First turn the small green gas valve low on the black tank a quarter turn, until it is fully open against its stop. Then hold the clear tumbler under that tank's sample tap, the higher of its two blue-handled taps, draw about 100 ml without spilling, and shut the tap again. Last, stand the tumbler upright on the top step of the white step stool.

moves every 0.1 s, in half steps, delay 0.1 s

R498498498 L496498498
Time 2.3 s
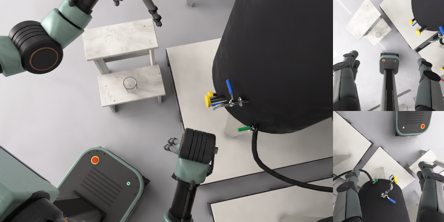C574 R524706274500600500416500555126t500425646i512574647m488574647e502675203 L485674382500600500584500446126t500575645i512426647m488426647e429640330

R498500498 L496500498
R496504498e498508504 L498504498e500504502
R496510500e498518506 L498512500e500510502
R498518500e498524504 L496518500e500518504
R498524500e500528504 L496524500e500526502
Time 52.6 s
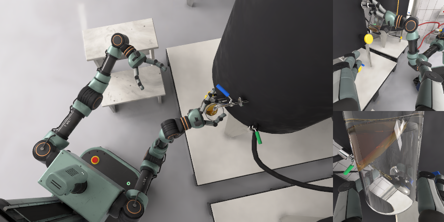C574 R565773333591489539464434566078t500469643i512527646m488603628e493852287 L490792378567519428427500432125t500572646i512429647m488430647e411812358

R506482498502488502500
R504490500
R502494500500498500500
hold
hold
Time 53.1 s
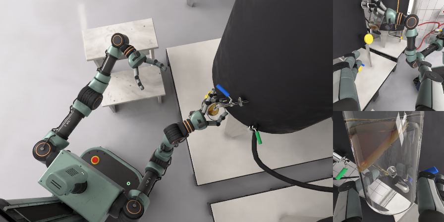C574 R566771333588489546459434563078t500469643i512527646m488603628e498851286 L490792378567519428427500432125t500572646i512429647m488430647e411812358

R498496498
R498496498500500502500
hold
hold
hold
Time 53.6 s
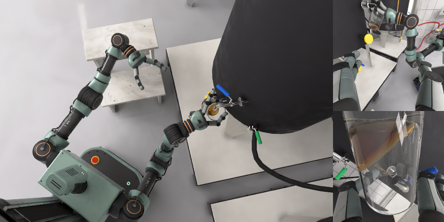C574 R566771333588490546460433563078t500469643i512527646m488603628e498851286 L490792378567519428427500432125t500572646i512429647m488430647e411812358

hold
hold
hold
hold
hold
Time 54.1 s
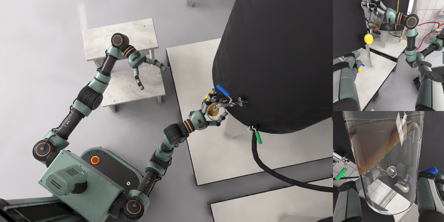C574 R566771333588490546460433563078t500469643i512527646m488603628e498851286 L490792378567519428427500432125t500572646i512429647m488430647e411812358

hold
hold
hold
hold
hold
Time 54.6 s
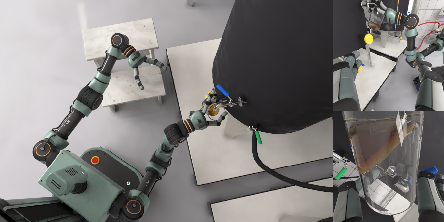C574 R566771333588490546460433563078t500469643i512527646m488603628e498851286 L490792378567519428427500432125t500572646i512429647m488430647e411812358

hold
hold
hold
hold
hold
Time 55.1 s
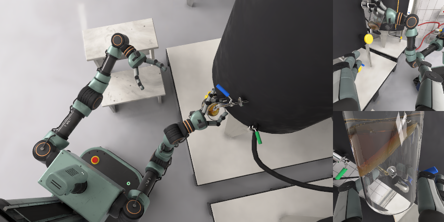C574 R566771333588490546460433563078t500469643i512527646m488603628e498851286 L490792378567519428427500432125t500572646i512429647m488430647e411812358

hold
hold
hold
hold
hold
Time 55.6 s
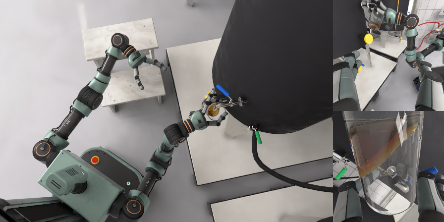C574 R566771333588490546460433563078t500469643i512527646m488603628e498851286 L490792378567519428427500432125t500572646i512429647m488430647e411812358

hold
hold
hold
hold
hold
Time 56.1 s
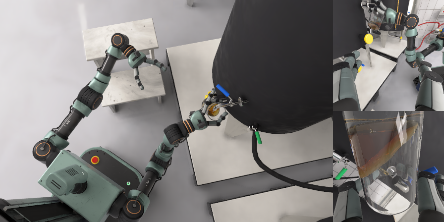C574 R566771333588490546460433563078t500469643i512527646m488603628e498851286 L490792378567519428427500432125t500572646i512429647m488430647e411812358

hold
hold
hold
hold
hold
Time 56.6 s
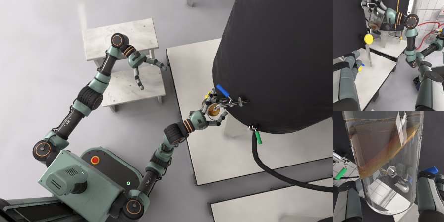C574 R566771333588490546460433563078t500469643i512527646m488603628e498851286 L490792378567519428427500432125t500572646i512429647m488430647e411812358

hold
hold
hold
hold
hold
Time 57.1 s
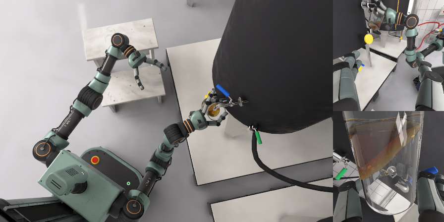C574 R566771333588490546460433563078t500469643i512527646m488603628e498851286 L490792378567519428427500432125t500572646i512429647m488430647e411812358

hold
hold
hold
hold
hold
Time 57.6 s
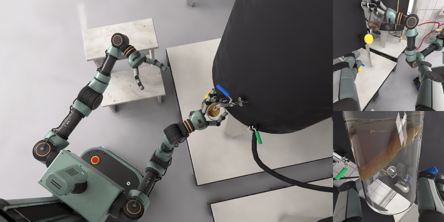C574 R566771333588490546460433563078t500469643i512527646m488603628e498851286 L490792378567519428427500432125t500572646i512429647m488430647e411812358

hold
hold
hold
hold
hold
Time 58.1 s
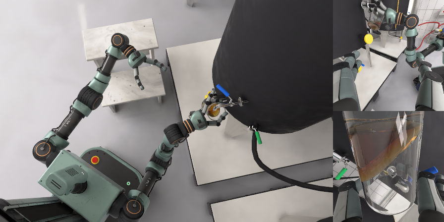C574 R566771333588490546460433563078t500469643i512527646m488603628e498851286 L490792378567519428427500432125t500572646i512429647m488430647e411812358

hold
hold
hold
hold
hold
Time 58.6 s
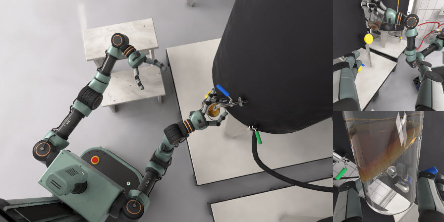C574 R566771333588490546460433563078t500469643i512527646m488603628e498851286 L490792378567519428427500432125t500572646i512429647m488430647e411812358

hold
hold
hold
hold
hold
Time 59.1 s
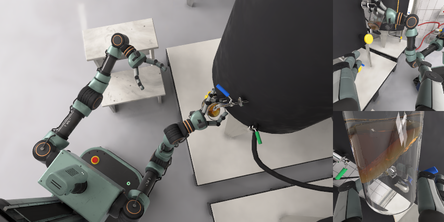C574 R566771333588490546460433563078t500469643i512527646m488603628e498851286 L490792378567519428427500432125t500572646i512429647m488430647e411812358

hold
hold
R498496498500504502500
R498496500498508504500
R498494502496512506500
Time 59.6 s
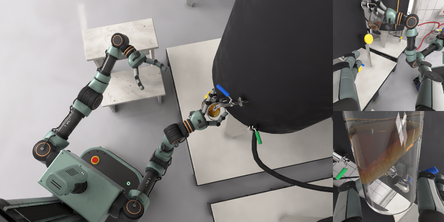C574 R566771333589490544461433564078t500469643i512527646m488603628e496850287 L490792378567519428427500432125t500572646i512429647m488430647e411812358

R498494502495514508500
R498494500493516508500
R498494500493518508500
R500496502495516508500m500500501
R500496502496512506500m500497504
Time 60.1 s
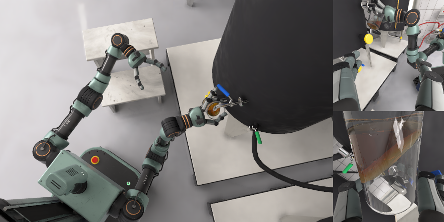C574 R566770333595498532474436572078t500469643i512527646m488603628e491844293 L490792378567519428427500432125t500572646i512429647m488430647e411812358

R500496502498510506500m500495505
R500496502498508506500
R502496500498508506500
R502496498498508506500m500498502
R502496498498508506500
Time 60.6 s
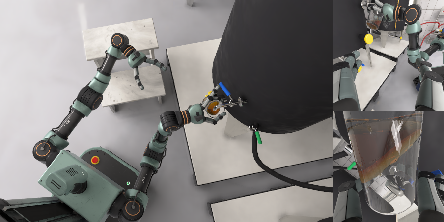C574 R566770334597502525482437575078t500469643i512527646m488603628e490841295 L490792378567519428427500432125t500572646i512429647m488430647e411812358

R502496498498508504500
R502496500500508506500
R502496500500508506500
R502496500500506506500
R502496498500508506500
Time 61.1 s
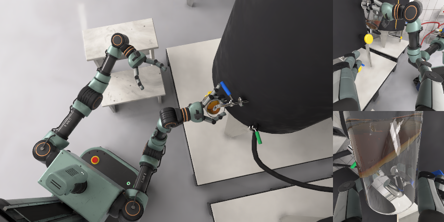C574 R566770334598505520488438577079t500469643i512527646m488604628e489839296 L490792378567519428427500432125t500572646i512429647m488430647e411812358

R502496498500508506500
R502496498500508506500
R504496498500508506500
R504496498500508506500
R504496498500508506500
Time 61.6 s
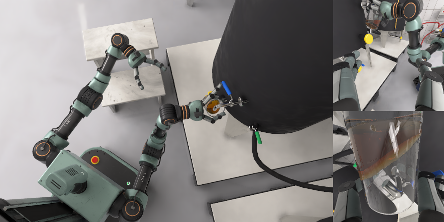C574 R566770334599508515493438578079t500469643i512527646m488604627e489836297 L490792378567519428427500432125t500572646i512429647m488430647e411812358

R502496498502508506500
R502498498502508506500
R502496498500508506500
R504496498500508506500
R504496498500508506500
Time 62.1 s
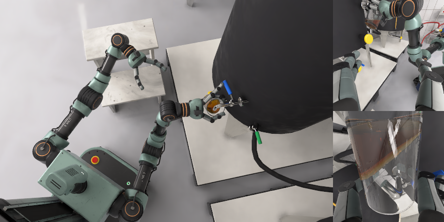C574 R566770334599511509499439579079t500469643i512527646m488605627e489834298 L490792378567519428427500432125t500572646i512429647m488430647e411812358

R504498498502508508500
R502496498502508508500
R502496498502508506500
R504496498500508506500
R504498498500508506500
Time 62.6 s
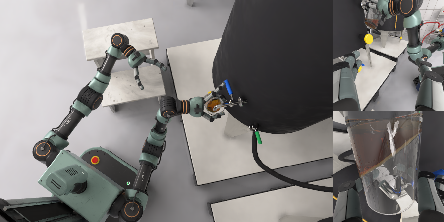C574 R566770334599514504505439579079t500470643i512527646m488605627e489830299 L490792378567519428427500432125t500572646i512429647m488430647e411812358

R504498496502508506500
R502498496502508506500
hold
R504496498502504504500
hold
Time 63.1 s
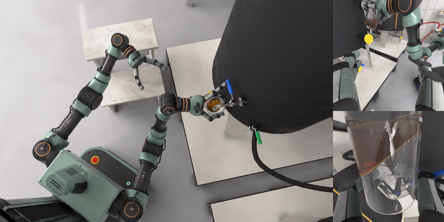C574 R566770334599516500510439579079t500470643i512527646m488605627e489828300 L490792378567519428427500432125t500572646i512429647m488430647e411812358

hold
hold
hold
hold
R492498495
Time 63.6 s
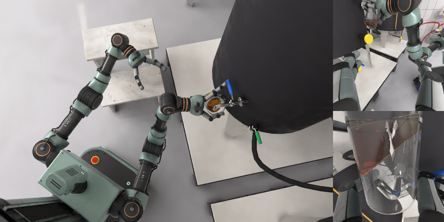C574 R566770335599516500510439579079t500470643i512527646m488605627e490828300 L490792378567519428427500432125t500572646i512429647m488430647e411812358

R483498491500502504500
R486498493498498504500m500501499
R494500496494494502500
R496504496490488501500
R496506496486482499500
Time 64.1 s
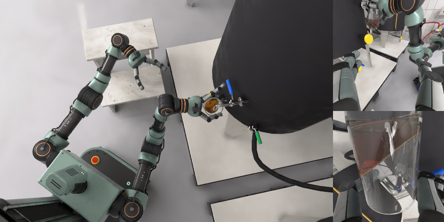C574 R564770334598518502509442581078t500469643i512527646m488603628e487830300 L490792378567519428427500432125t500572646i512429647m488430647e411812358

R494506496484478499500
R494508494482474499500
R494508494482472497500
R494510496482472497500
R494510496484472497500
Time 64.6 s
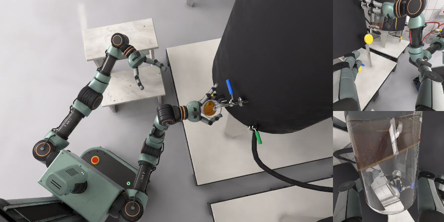C574 R562773333596517521488457589079t500469643i512527646m488604628e488837297 L490792378567519428427500432125t500572646i512429647m488430647e411812358

R492510497484470497500
R488512499484470495500
R486512503486470493500
R482512505487470491500
R478510507489468491500
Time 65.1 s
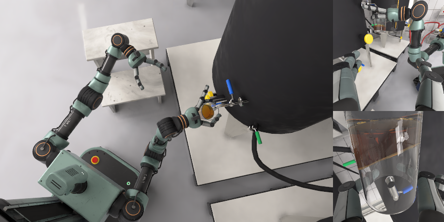C574 R559777334588516544462471588079t500470643i512527646m488604628e492844293 L490792378567519428427500432125t500572646i512429647m488430647e411812358

R473508512493468488500
R471504514495468488500
R467502514495468488500
R465500514495468488500
R461498516497466490500
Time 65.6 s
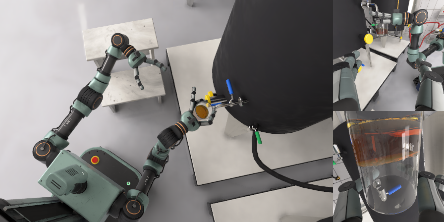C574 R551779338574511567435482574079t500470643i512527646m488604628e495850287 L490792378567519428427500432125t500572646i512429647m488430647e411812358

R461498518499466492500
R461496518499466492500
R459498519499466492500
R459498517499466492500
R457496517502464494500
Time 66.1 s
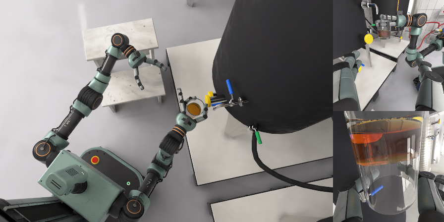C574 R541780344551506586415489552079t500470643i512527646m488604628e502854281 L490792378567519428427500432125t500572646i512429647m488430647e411812358

R457496519502464494500
R457498519502466494500
R457498517502466494500
R459498515502466496500
R463498514502468498500
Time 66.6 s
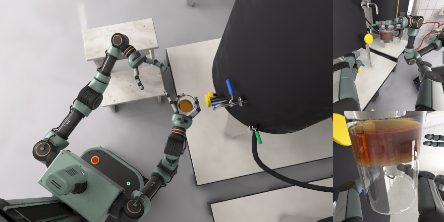C574 R529780349523502597403494523079t500470643i512527646m488604628e509855275 L490792378567519428427500432125t500572646i512429647m488430647e411812358

R467496512502474498500
R474496508500482498500
R482496505500486498500
hold
hold
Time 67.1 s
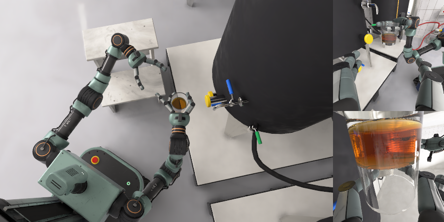C574 R522780352504501600400496504079t500470643i512527646m488604628e512855273 L490792378567519428427500432125t500572646i512429647m488430647e411812358

R498496498
R498496498498498498500
hold
hold
L511498483t500496500i500503500m500503500
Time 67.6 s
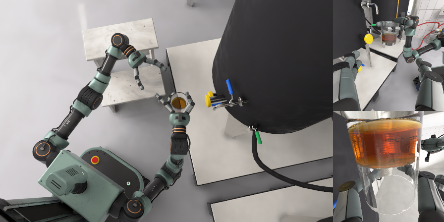C574 R521780352503501600400496503079t500470643i512527646m488604628e512855273 L490792378567519428427500432125t500572646i512429647m488430647e411812358

L526498468t500488500i500511500m500511500
L543498449
L552498437t500491499i500510499m500510499
L562498428t500494499i500510499m500510499
L565498424t500495500i500511500m500511500
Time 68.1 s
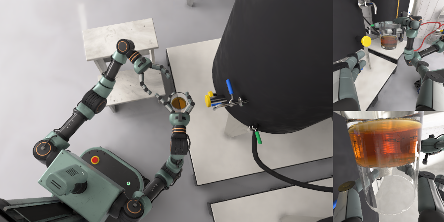C574 R521780352503501600400496503079t500470643i512527646m488604628e512855273 L500793367567519428427500432098t500559646i512443647m488443647e419818352

L565498424t500495500i500512500m500512500
L563498426t500493500i500512500m500512500
L556496434t500492500i500512500m500512500
L547496447t500492500i500505500m500505500
L534498460t500492500i500505500m500504500
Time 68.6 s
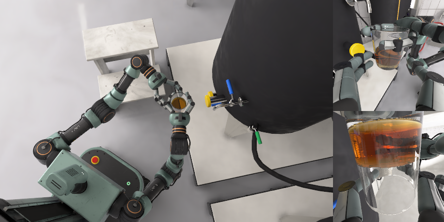C574 R522780352503501600400496503079t500470643i512527646m488604628e512855273 L517792348567519428427500432072t500549645i512459647m488461647e429821342

L522498471t500491500i500501500
L511498483t500499500i500503500m500504500
Lt500490500i500510499m500511499
Lt500481498i500517498m500518497
Lt500477497i500518497m500519496
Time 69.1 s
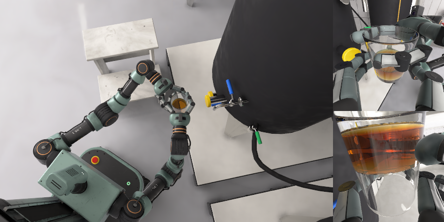C574 R522780351503501600400497503078t500470643i512526646m488604628e513855272 L521793343567519428427500432067t500546646i512460647m488462647e431821339

Lt500475496i500520497m500521496
Lt500475496
hold
hold
hold
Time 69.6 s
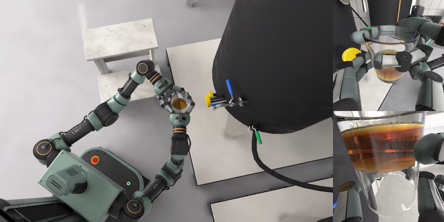C574 R522780351503501600400497503078t500470643i512526646m488604628e513855272 L521793343567519428427500432066t500545645i512461646m488463646e431820339

hold
hold
hold
hold
R498498502t500508499i500489498
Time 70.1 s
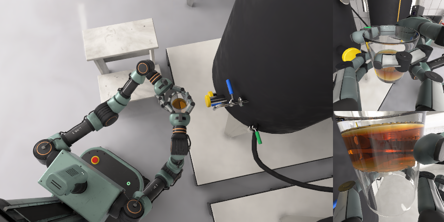C574 R522780351503501600400497503078t500470643i512526646m488604628e513855272 L521793343567519428427500432066t500545645i512461646m488463646e431820339

Rt500499500i500499500m500501500
Rt500499500i500501500
Rt500498500i500502500
Rt500497500i500503500
Rt500487501i500512500m500493506
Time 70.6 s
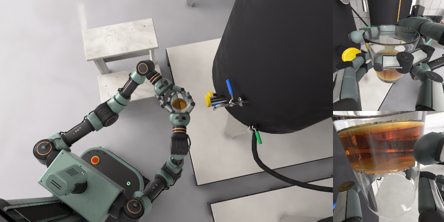C574 R522780352503501600400497503082t500467644i512528646m488604628e512855273 L521793343567519428427500432066t500545645i512461646m488463646e431821339

Rt500475501i500526500m500483513
Rt500480501i500524500m500478515
Ri500516500m500480512
Rm500486507
Rm500492504
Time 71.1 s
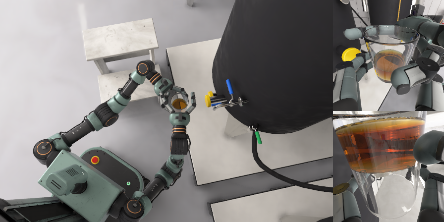C574 R522780352503501600400496503107t500444645i512554647m488581643e512855273 L521793343567519428427500432066t500545645i512461646m488463646e431821339

Rm500495502
hold
Rm500497501
Rm500496500
Rm500494500
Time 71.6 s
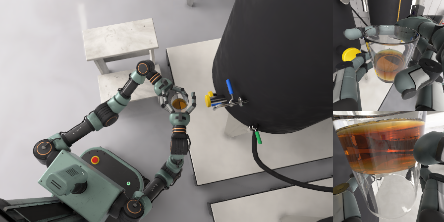C574 R522780352503501600400496503105t500443645i512555647m488574646e512855273 L521793343567519428427500432066t500545645i512461646m488463646e431821339

Rm500494500
Rm500494500
Rm500494500
Rm500494500
Rm500494500
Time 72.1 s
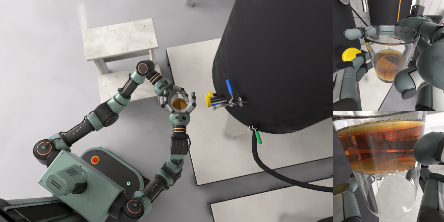C574 R522780352503501600400496503099t500443645i512555647m488563647e512855273 L521793343567519428427500432066t500545645i512461646m488463646e431821339

Rm500494500
hold
hold
hold
hold
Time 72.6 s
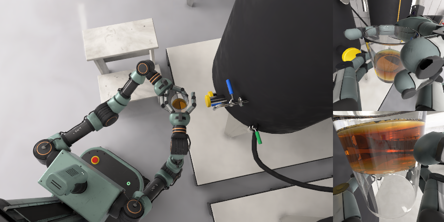C574 R522780352503501600400496503096t500443645i512555647m488557647e512855273 L521793343567519428427500432066t500545645i512461646m488463646e431821339

hold
hold
R498498496
R497498488
R497496482
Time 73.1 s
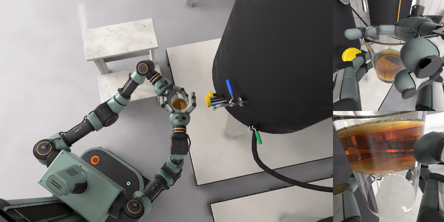C574 R522780351503501600400496503096t500443645i512555647m488557647e513855272 L521793343567519428427500432066t500545645i512461646m488463646e431821339

R497496480
R498498474
R498498462
R497496448
R496496440
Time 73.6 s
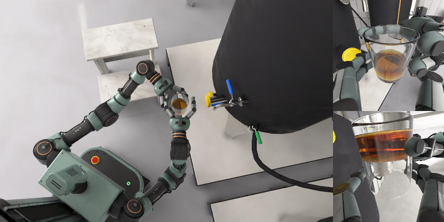C574 R521780344503501600400496503096t500443645i512555647m488557647e521855263 L521793343567519428427500432066t500545645i512461646m488463646e431821339

R496498436
R496498436
R497498448
R498496462
R497498478
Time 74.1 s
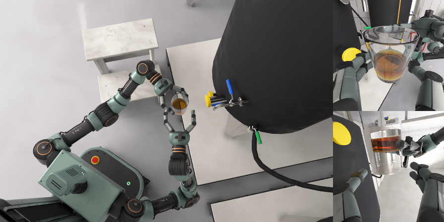C574 R521780329503502600400496503096t500443645i512555647m488557647e537848236 L521793343567519428427500432066t500545645i512461646m488463646e431821339

R495498490
hold
hold
hold
L489496509500498500500
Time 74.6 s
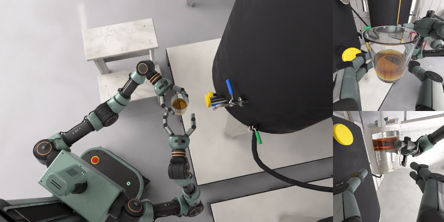C574 R521780327503501600400496503096t500443645i512555647m488557647e538847233 L521793343567519428427500432066t500545645i512461646m488463646e431821339

L477498519500494500500
L466502532500490500500
L460504539500490500500
L451506551502488500500
L444508558502486500500
